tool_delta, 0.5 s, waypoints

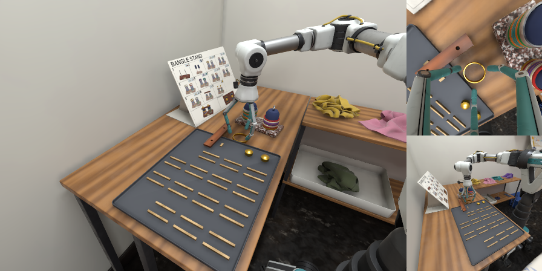R 160 450 687, 0 100 1, 99 0 -13, 73, tips 0 -43 200, 37 22 200, -37 22 200. Camera 485, 1 56 83, 100 -1 0

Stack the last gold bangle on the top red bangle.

R501500525500500500499t500501499i501500500m500500500
